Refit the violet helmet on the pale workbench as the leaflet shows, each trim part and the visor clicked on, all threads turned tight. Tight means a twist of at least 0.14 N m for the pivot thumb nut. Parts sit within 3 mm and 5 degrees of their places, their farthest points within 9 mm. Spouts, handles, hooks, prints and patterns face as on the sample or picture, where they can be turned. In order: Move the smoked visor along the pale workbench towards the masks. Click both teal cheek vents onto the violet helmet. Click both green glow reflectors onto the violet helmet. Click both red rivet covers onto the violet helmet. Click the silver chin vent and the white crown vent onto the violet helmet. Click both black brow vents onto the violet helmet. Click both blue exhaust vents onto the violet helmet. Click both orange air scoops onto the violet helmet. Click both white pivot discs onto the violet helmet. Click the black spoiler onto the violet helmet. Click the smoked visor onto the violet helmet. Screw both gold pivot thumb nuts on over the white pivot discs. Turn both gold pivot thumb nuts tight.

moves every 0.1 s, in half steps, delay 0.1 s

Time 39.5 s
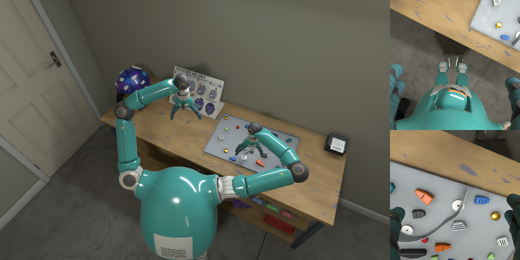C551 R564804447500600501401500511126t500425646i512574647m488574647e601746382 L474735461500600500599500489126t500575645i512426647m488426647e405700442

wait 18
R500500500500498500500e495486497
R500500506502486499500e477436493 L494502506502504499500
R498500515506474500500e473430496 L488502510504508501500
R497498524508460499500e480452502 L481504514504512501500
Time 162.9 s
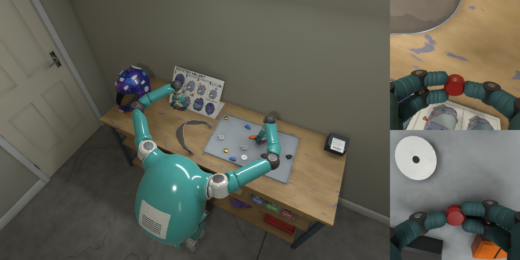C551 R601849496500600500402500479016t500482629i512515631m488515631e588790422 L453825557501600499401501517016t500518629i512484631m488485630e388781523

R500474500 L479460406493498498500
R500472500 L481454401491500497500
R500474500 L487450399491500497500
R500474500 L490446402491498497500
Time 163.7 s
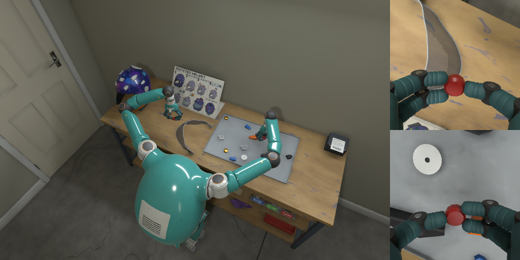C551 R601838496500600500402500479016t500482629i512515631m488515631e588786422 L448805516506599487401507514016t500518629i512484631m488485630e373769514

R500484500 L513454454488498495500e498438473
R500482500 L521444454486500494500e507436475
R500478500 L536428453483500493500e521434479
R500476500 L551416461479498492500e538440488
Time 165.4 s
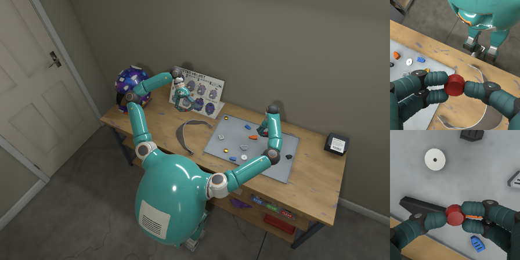C551 R601825496500600500402500479016t500482629i512515631m488515631e587780424 L473766499523581446404529503016t500518629i512484631m488485630e392745511

B500506500
B500507500
B500509500
B500511500
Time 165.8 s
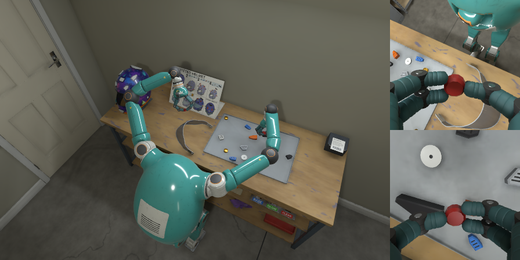C551 R599825497500600500402500479016t500482629i512515631m488515631e585780425 L470766500523581446404529503016t500518629i512484631m488485630e390745512

Rt500513494i500487493m500487493 B500513500
B500515500
B500517500
B500518500
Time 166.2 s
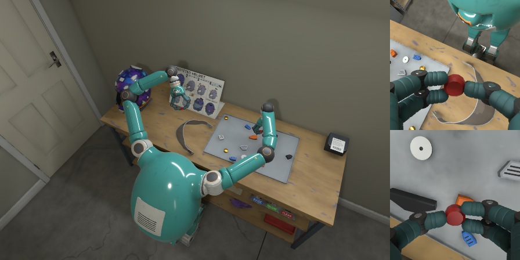C551 R594825500500600500402500479016t500482629i512515631m488515631e580780428 L466766503523581446404529503016t500518629i512484631m488485630e385745515

B500520500
B501521500
B501523500
B500525500
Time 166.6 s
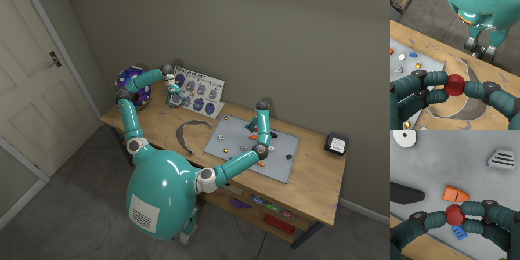C551 R586825505500600500402500479016t500482630i512515631m488515631e572780432 L457766508523581446404529503016t500518629i512484631m488485630e378745519

B500526500
B500527500
B500529500
B500530500
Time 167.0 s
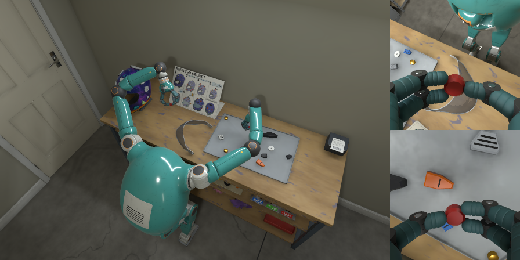C551 R576825510500600500402500479016t500482630i512515631m488515631e562780438 L447766513523581446404529503016t500518629i512484631m488485630e368745525

L498500501 B501531500
B501532500
Li500513492m500512492 B500534500
B500535500
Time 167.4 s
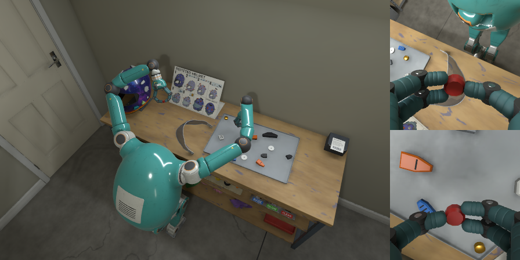C551 R564825517500600500402500479016t500482630i512515631m488515631e551780444 L435766521523581446404529503016t500518629i512484631m488485630e356745532

B500536500
B500536500
B500537500
B501538500
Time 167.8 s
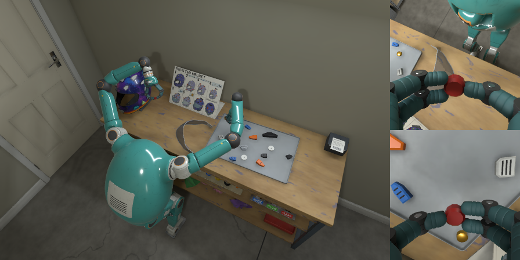C551 R551825524500600500402500479016t500482630i512515631m488515631e537780452 L423766527523581446404529503015t500517629i512484631m488485630e342745539

B501539500
Lt500489496 B500539500
B500539500
B500540500
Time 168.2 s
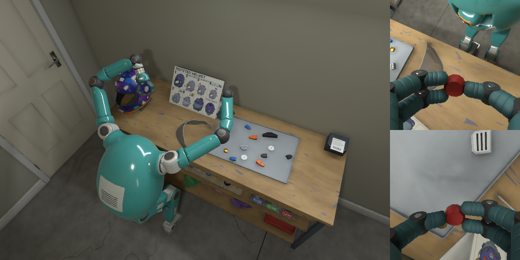C551 R535825534500600500402500479016t500482630i512515631m488515631e522780461 L407766537523581446404529503015t500517629i512484631m488485630e328745548

B500541500
B500541500
B501540500
B501540500
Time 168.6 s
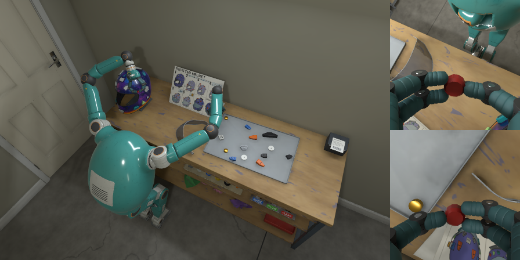C551 R519825543500600500402500479016t500482630i512515631m488515631e507780469 L391766546523581446404529503015t500518629i512484631m488485630e312745557

B500540500
B500540500
B500540500
B500540501
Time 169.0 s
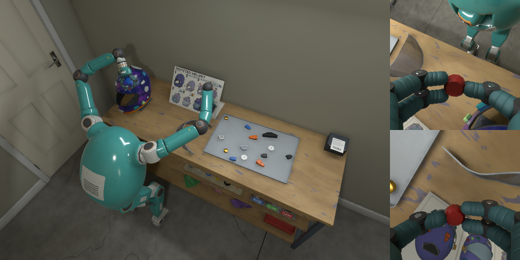C551 R506825550500600500402500479016t500482630i512515631m488515631e491780478 L378766553523581446404529503015t500518629i512484631m488485630e297745565

B501540500
B501538500
B500538500
B500537500
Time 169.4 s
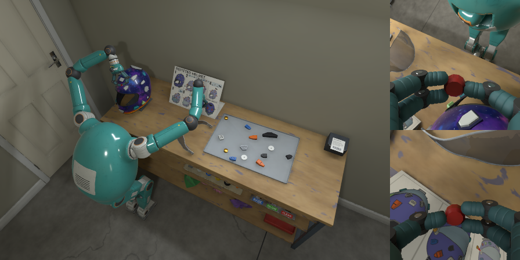C551 R491825559500600500402500479016t500482630i512515631m488515631e476780487 L362766562523581446404529503015t500518629i512484631m488485630e282745574

B500537500
B500536500
B501535500
B501534500
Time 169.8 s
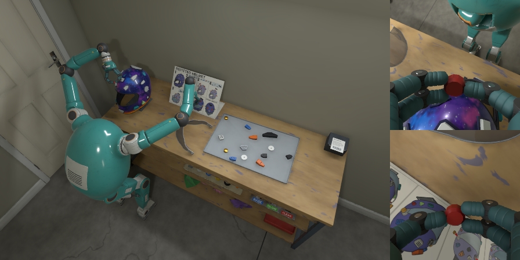C551 R475825568500600500402500479016t500482630i512515631m488515631e462780495 L347766571523581446404529503015t500518629i512484631m488485630e268745582

B500533500
B500531500
B500530500
B500529500
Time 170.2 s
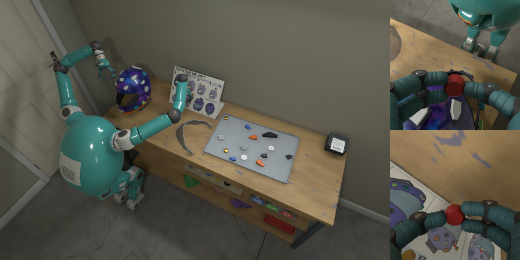C551 R463825575500600500402500479016t500482630i512515631m488515631e450780502 L334766578523581446404529503015t500518629i512484631m488485630e255745589

B500528500
B500526500
B500525500
B501524500
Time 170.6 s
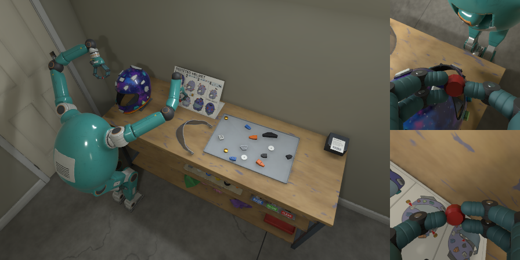C551 R452825581500600500402500479016t500482630i512515631m488515631e439780508 L324766584523581446404529503015t500518629i512484631m488485630e244745595

B501522500
B500520500
B500519500
B500517500
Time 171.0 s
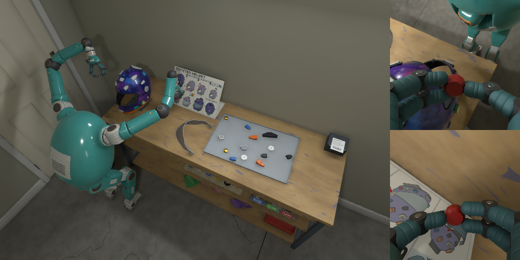C551 R444825586500600500402500479016t500482630i512515631m488515631e431780513 L316766589523581446404529503015t500518629i512484631m488485630e236745600

B500515500
B500513500
B500511500
B500510500
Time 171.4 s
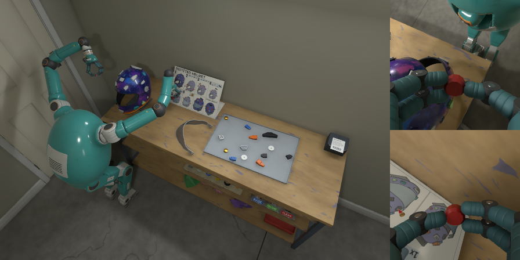C551 R438825589500600500402500479016t500482630i512515631m488515631e425780517 L310766592523581446404529503015t500518629i512484631m488485630e230745604

B500508500
B500506500
B500504500
hold
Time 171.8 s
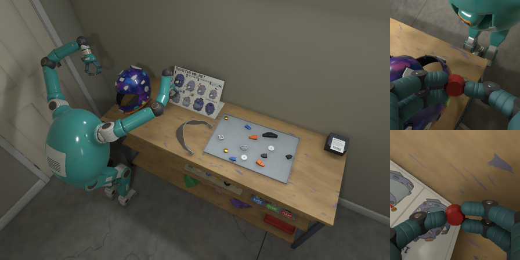C551 R436825591500600500402500479016t500482630i512515631m488515631e421780518 L307766594523581446404529503015t500518629i512484631m488485630e227745606

hold
hold
R495500497505496509500 L506510498489500499500
R487498493513492521500 L510522499476498497500
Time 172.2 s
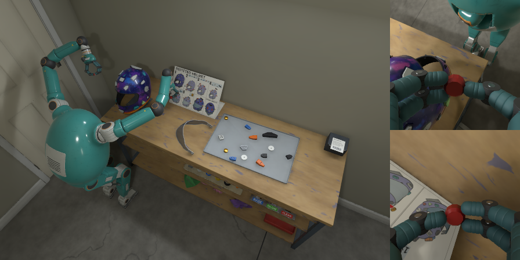C551 R435825591499600501402499478016t500482630i512515631m488515631e421780519 L307766594523580445404529503015t500518629i512484631m488485630e226745606

R480500490521488533500 L517536501461494496500
R475500487527484540500 L524542503450490493500
R470500484533480544500 L528546508443486493500
R468500485536480547500 L528548516441480493500
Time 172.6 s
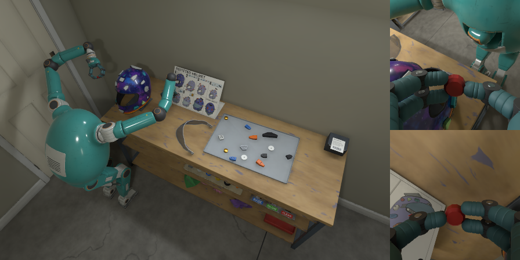C551 R431825589478597514407483469016t500482630i512515631m488515631e425784511 L311772593528562427406532491015t500518629i512484631m488485630e226753610

R466500486538482547500 L529552526442474495500
R466500486540484546500 L530554537444468497500
R464500486542484546500 L529560545447464498500
R464500486544486545500 L529566552448460502500
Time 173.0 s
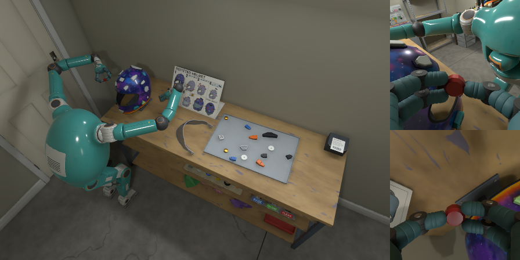C551 R423824586444576533422465449016t500482630i512515631m488515631e429791498 L318783598545526415412525460015t500518629i512484631m488485630e224765615

R461500489543488543500 L524576557451458505500
R461502489545490542500 L520582563456456508500e482546504
R457502490545492542500 L515588562459456511500e486540502
R453502492545494542500 L512590557464458513500
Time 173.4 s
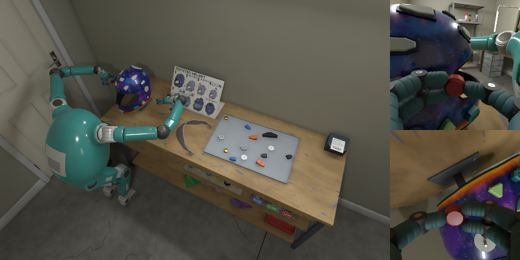C551 R413824584420536548441464428016t500482630i512515631m488515631e429803489 L324801613573496432432498427015t500517629i512484631m488485630e221777616

R453502496544496539500 L507588548469464514500
R454500502538498534500 L506576540475470514500
R456498506527500525500 L512560525483476512500i500514491
R463498508517500515500 L516540510490484507500
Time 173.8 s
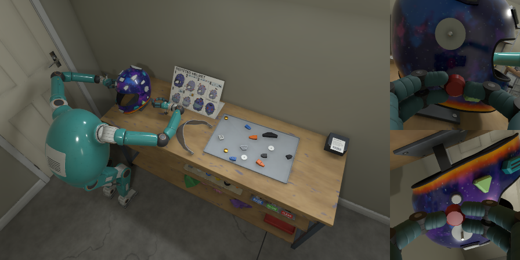C551 R402823584414498551452473417016t500482630i512515631m488515631e426819485 L327819624589492454454474415015t500517629i512484631m488485630e219786617

R477498505509500508500 L511520503495492504500
hold
hold
hold
hold
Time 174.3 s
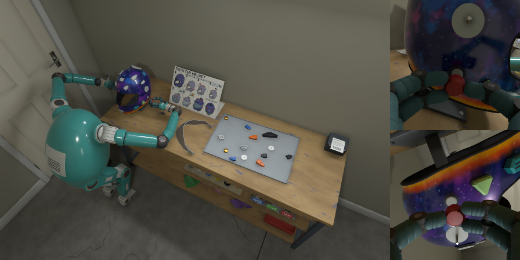C551 R398822585414491550453476415016t500482630i512515631m488515631e424824484 L329823624591493459459470414015t500518629i512484631m488485630e219788617

R492500509499500498500 L506500494500498500500
R484500516499502496500 L515500489502496499500
R480500517499504496500 L521500487502494499500
R480500517 L521500487
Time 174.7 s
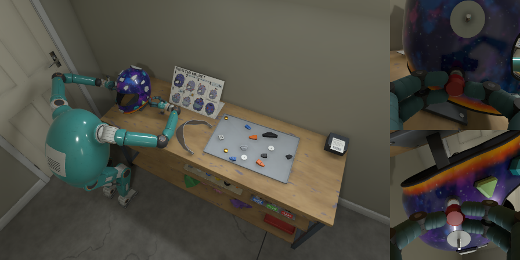C551 R396822587414492551452476416016t500482630i512515631m488515631e424824485 L330823623592493461460471413015t500518629i512484631m488485630e219788617

R481500514497502499500 L519500488500498500500
R485500511 L516498491
R489498506 L513498494
R491498505 L510500497
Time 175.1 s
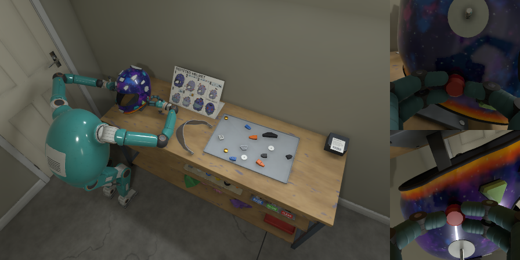C551 R392822590415494553450475417016t500482630i512515631m488515631e424824486 L335823621593493463462471412015t500518629i512484631m488485630e220789617

R493498504 L508500498
R495500504 L506500498
R495500504 L505498496
hold
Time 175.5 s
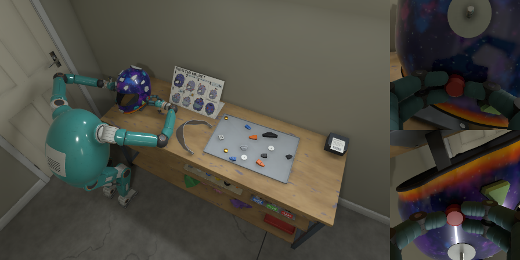C551 R391822591415494553450476417016t500482630i512515631m488515631e424824487 L336823620592493463462471412015t500518629i512484630m488485630e221789618

hold
R493500504t500515493i500485491m500485491 L509498495t500487495i500515490m500514492
R488500508t500520488i500481487m500481487 L513498494t500482491i500519487m500518489
R484500509t500521488m500480487 L518498490t500481490i500520486m500518488
R481500512 L522498489t500482491
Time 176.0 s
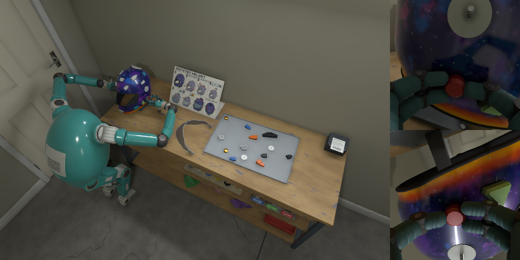C551 R390822591415494553450476417016t500482629i512515630m488515631e424824487 L336823620593493463463471412015t500517628i512484630m488486630e221789618

R479500513t500522485i500481489m500481489 L523498486t500480488i500518490m500517490
R475500514 L525496486m500517491
R501502502500500500500 L501502502500500500500
hold
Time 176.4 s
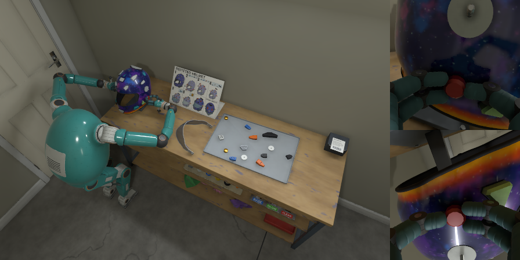C551 R390822591416494553449476417016t500482629i512516630m488516630e424824487 L337823620593494464464471411015t500517626i512484629m488486629e221789618

hold
hold
hold
R497500503 L506500500499502498500
R493500504 L508500499499504498500
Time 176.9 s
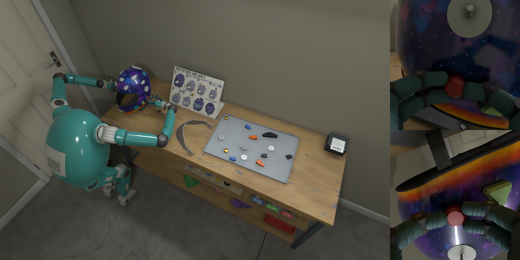C551 R390822591415494553450476417016t500483629i512515631m488516631e424824487 L336823620593494464464471411014t500517627i512484630m488486630e221789618

hold
R493500504500498500500
hold
hold
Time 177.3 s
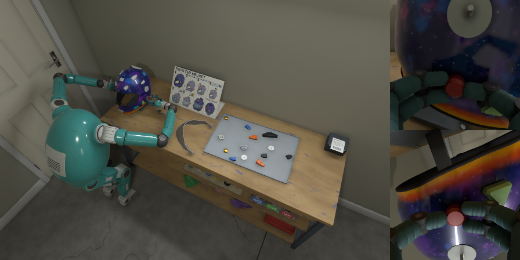C551 R390822591415494553450476417016t500483629i512516631m488516631e424824487 L336823620593493463463471412015t500517627i512484630m488486630e221790618

R497500503 L504500501
R500502500 L499502504
R502502499
L497502505
R502502499
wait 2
Rt500512493i500489495m500489495 L497502505500502500500t500489494i500510495m500510495
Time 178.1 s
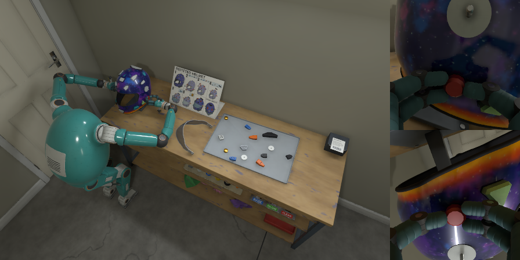C551 R390822591415494552450476417016t500483630i512515631m488515631e424824487 L336823620593493463462471412015t500517628i512484631m488485630e221790618

Rt500500499i500499500m500499500 L497502505500504500500t500500499i500501500m500501500
Rt500498500i500501500m500501500 Lt500501500i500499500m500499500
R504502499t500497500i500503500m500503500 L495500506t500502500i500497500m500497500
R512502492t500496500i500505500m500504500 L480494509504504501500t500503499i500495500m500495500
